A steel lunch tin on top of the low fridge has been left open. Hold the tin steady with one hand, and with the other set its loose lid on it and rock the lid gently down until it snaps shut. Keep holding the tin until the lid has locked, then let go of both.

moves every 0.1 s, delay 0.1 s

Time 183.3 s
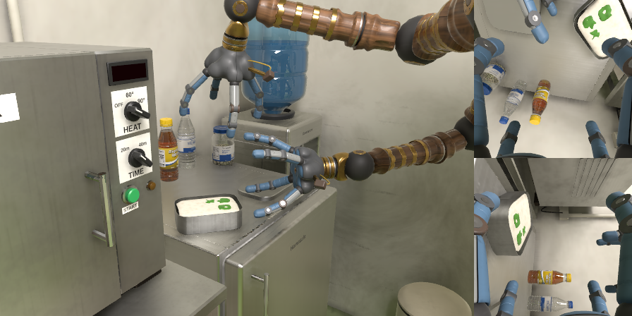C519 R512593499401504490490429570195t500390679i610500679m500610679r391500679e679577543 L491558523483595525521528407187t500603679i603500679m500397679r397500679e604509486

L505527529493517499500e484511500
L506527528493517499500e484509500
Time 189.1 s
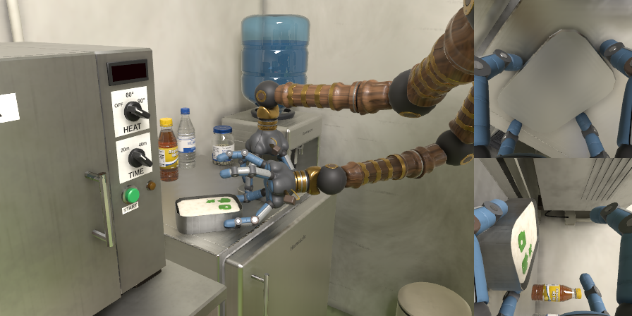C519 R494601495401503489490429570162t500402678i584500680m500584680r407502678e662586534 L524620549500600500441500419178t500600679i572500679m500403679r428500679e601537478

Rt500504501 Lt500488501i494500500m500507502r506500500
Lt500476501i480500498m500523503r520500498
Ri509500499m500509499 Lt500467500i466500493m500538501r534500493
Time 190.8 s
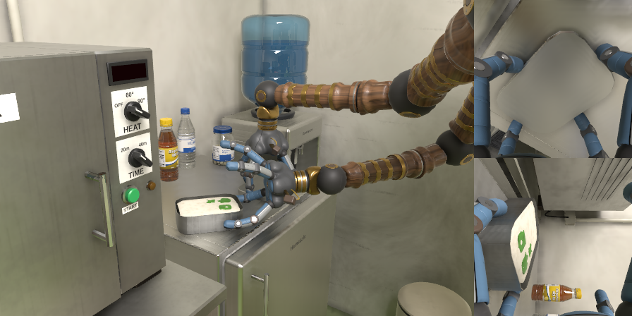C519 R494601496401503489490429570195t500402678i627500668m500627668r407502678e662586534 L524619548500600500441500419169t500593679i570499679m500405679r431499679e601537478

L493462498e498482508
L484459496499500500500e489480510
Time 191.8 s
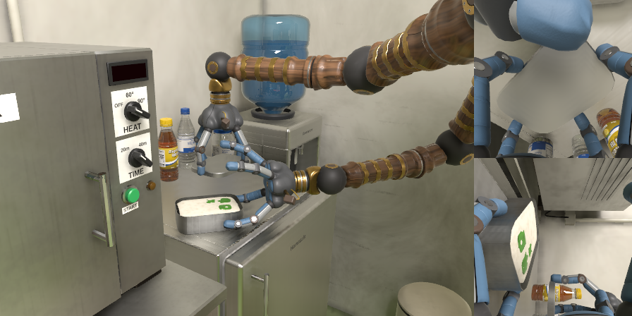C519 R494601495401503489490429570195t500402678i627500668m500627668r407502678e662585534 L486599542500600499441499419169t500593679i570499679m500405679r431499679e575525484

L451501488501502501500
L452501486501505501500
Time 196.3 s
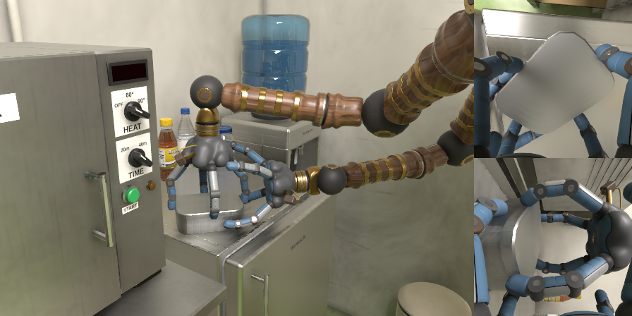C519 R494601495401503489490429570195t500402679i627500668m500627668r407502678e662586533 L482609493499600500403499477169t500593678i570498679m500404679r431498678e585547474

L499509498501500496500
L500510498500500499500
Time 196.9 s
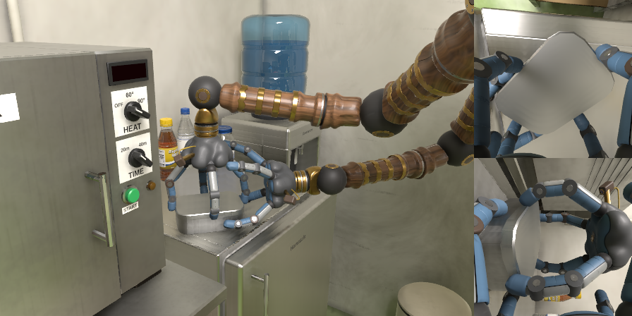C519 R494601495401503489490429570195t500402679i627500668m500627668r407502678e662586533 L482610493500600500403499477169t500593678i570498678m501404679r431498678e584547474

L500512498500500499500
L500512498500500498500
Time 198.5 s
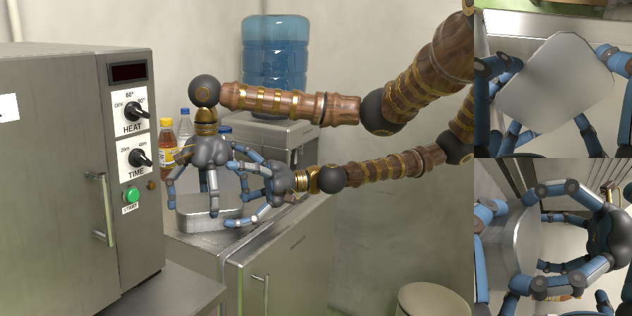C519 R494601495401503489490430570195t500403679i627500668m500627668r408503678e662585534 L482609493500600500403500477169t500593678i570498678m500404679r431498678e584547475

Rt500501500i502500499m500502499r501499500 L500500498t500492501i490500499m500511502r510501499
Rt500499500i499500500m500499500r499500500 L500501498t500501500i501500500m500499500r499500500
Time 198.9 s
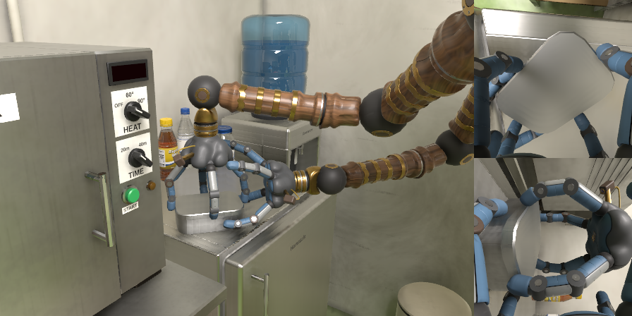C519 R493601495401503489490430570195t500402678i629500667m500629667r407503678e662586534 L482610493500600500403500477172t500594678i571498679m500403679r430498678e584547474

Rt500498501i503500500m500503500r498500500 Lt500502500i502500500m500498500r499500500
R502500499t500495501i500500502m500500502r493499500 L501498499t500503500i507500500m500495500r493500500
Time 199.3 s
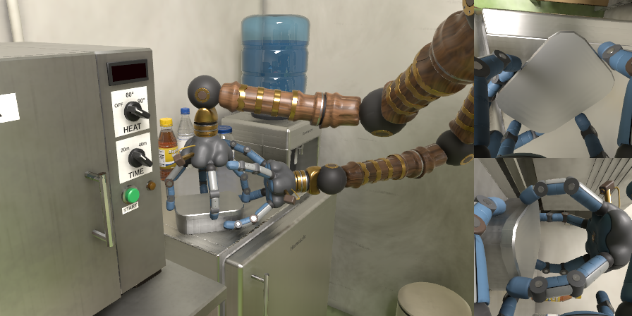C519 R494601496401503489490429570195t500399679i630500667m500630667r404503678e663586534 L482609493501600500403500477178t500597678i574498679m500400679r427498678e584547474

R525495503i485500508m500485508r491498500 L501475498t500511500i526502500m500494500r473502500e497488506
R530492504t500498500i489500506m500489506 L501470498i520501500r480501500e497485508
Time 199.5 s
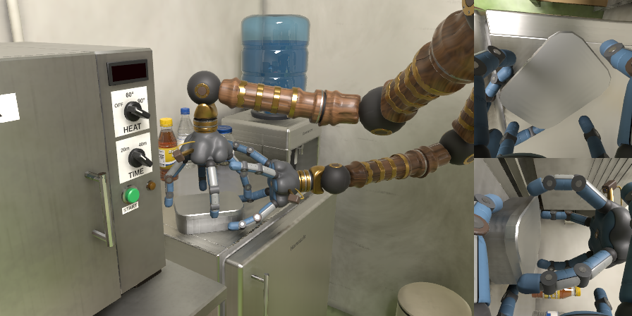C519 R497600496401503489490429570195t500393679i623500672m500623672r394502679e666585534 L482606493501600500403501477190t500602678i588499679m500392678r412499679e584546475

R529486504t500499500i493500504m500493504 L503468496t500504501i513501500r487501500e498486507
R525481503t500499500 L504470494r494500500e499489506
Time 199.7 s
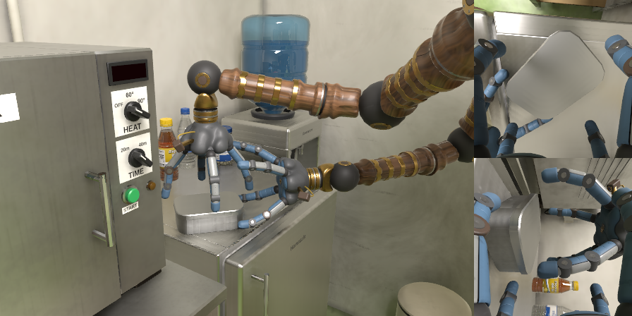C519 R504599497401503490490429570195t500391679i615500677m500615677r390501678e673583536 L482599493500600500403500477196t500609678i603500679m500390678r396500679e584542477

R518478500i497500501m500497501 L505474493e500490505
R512479499 L505479492
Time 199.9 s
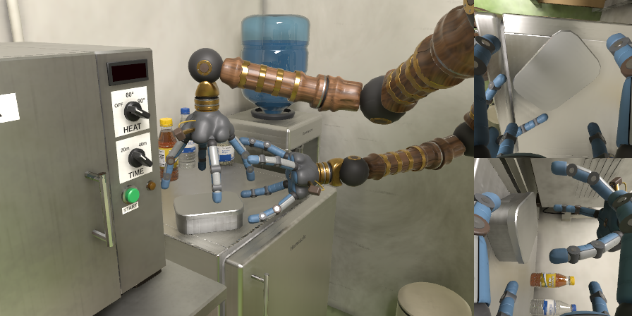C519 R510595498401504489490429570195t500391679i612500678m500612678r390501678e677579540 L483592492500600500403500477196t500610679i609500679m500390678r390500679e584540478

R508482499 L505484493
R506487499 L504489494
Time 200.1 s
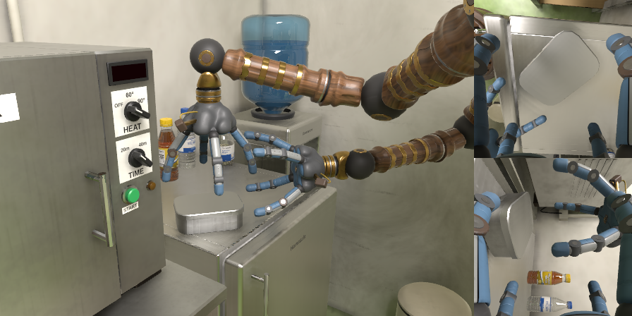C519 R513590499401504489490429570195t500391679i610500679m500610679r390501678e679575544 L484587490500600500403500477196t500610679i609500679m500390678r390500679e585538479

R503493499 L502494496
hold
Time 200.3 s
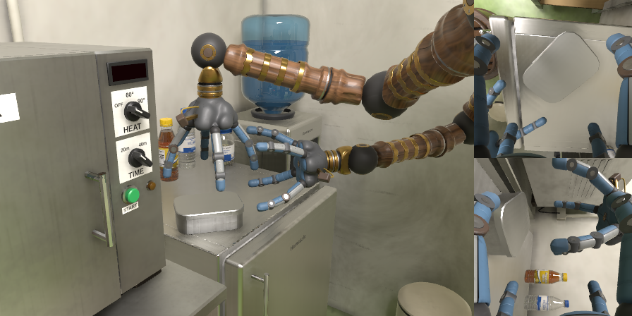C519 R514588499401504489490429570195t500391679i610500679m500610679r390501678e679573547 L485585489500600500403500477196t500610679i609500679m500390678r390500679e586538479

hold
hold
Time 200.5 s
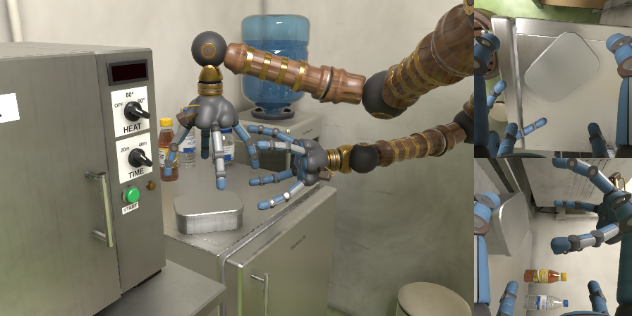C519 R514587499401504489490429570195t500391679i610500679m500610679r390501678e679573547 L485584489500600500403500477196t500610679i609500679m500390678r390500679e586538479

hold
hold
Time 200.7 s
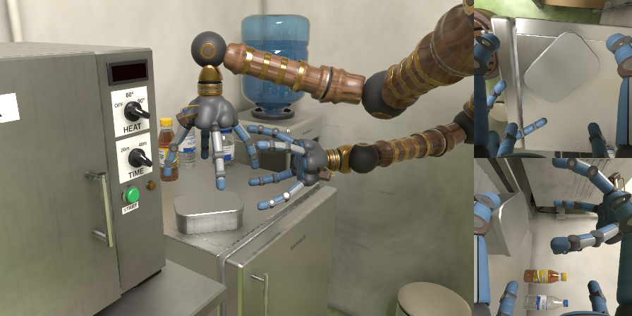C519 R514587499401503489490429570195t500391679i610500679m500610679r390501678e679573547 L485585489500600500403500477196t500610679i609500679m500390678r390500679e586538479

hold
hold
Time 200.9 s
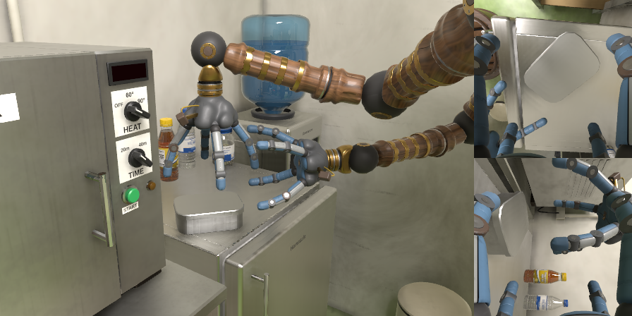C519 R514587499401503489490429570195t500391679i610500679m500610679r390501678e679573547 L485584489500600500403500477196t500610679i609500679m500390678r390500679e586538479

hold
hold
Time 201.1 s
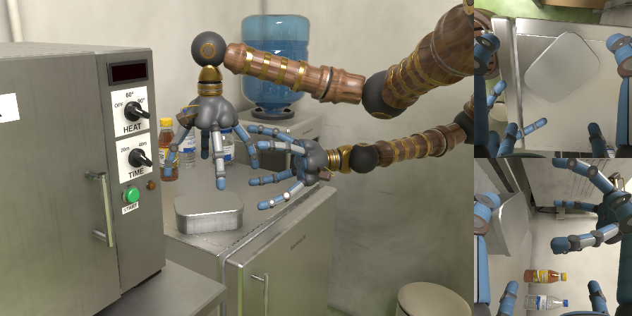C519 R514587499401503489490429570195t500391679i610500679m500610679r390501678e679573547 L485584489500600500403500477196t500610679i609500679m500390678r390500679e586538479

hold
hold
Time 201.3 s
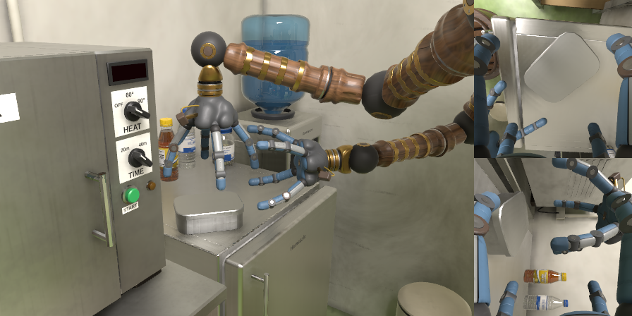C519 R514587499401503489490429570195t500391679i610500679m500610679r390501678e679573547 L485585489500600500403500477196t500610679i609500679m500390678r390500679e586538479

done
